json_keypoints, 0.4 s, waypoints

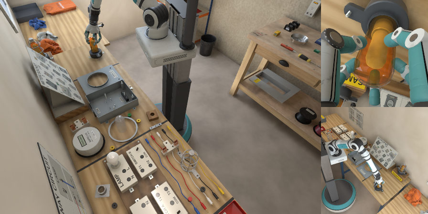R 449 -479 1013, 30 -3 -95, 32 95 7, 53, tips 0 -31 146, 34 -10 146, 21 30 146, -21 29 146, -32 -9 146. Base. Camera 415 1011 1889, -22 -58 -78, -94 35 0
{"arm": {"points": [412.5, -475.7, 1127.4, 437.5, -513.6, 1010.4, 460.6, -444.3, 1015.9], "thumb": [0.0, -31.4, 145.6], "index": [33.7, -10.4, 146.1], "middle": [21.5, 29.6, 146.4], "ring": [-20.6, 29.4, 146.4], "little": [-31.8, -8.9, 146.3]}, "base": [0.0, 0.0, 0.000]}

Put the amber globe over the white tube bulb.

{"arm": {"points": [417.5, -456.6, 1126.0, 426.9, -496.5, 1009.6, 469.1, -457.1, 1013.9], "thumb": [1.0, -21.0, 141.7], "index": [15.5, -2.7, 138.2], "middle": [9.4, 13.8, 139.1], "ring": [-9.1, 12.0, 138.3], "little": [-17.4, 0.2, 140.2]}, "base": [0.1, -0.1, 0.000]}
